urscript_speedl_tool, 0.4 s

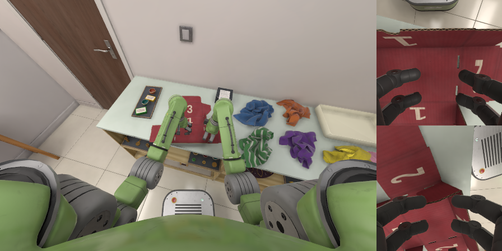R 116 658 355, -13 99 3, -33 -1 -94, 30, tips 18 -23 131, 18 23 131, -18 23 131, -18 -23 131. L -49 681 389, 0 100 0, -100 0 4, 48, tips 18 32 133, 18 -32 134, -18 -32 134, -18 31 134. Base. Head 0 57. Camera 763, 0 84 54, 100 0 0

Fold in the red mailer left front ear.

speedl(in_tool([0.000, -0.031, -0.027, 0.06, 0.02, 0.72]), a=5) # right
rq_move(194) # right
set_thumb([0.000, 0.000, 0.000]) # right
set_index([0.000, 0.000, 0.000]) # right
set_middle([0.000, 0.000, 0.000]) # right
set_ring([0.000, 0.000, 0.000]) # right
speedl(in_tool([0.051, 0.070, -0.085, -0.07, -0.02, 0.77]), a=5) # left
rq_move(159) # left
set_thumb([0.000, 0.006, -0.005]) # left
set_index([0.000, 0.005, -0.014]) # left
set_middle([0.000, 0.004, -0.015]) # left
set_ring([0.000, -0.003, -0.014]) # left
set_base([0.000, 0.000, 0.000])
set_head([0.00, 0.00])
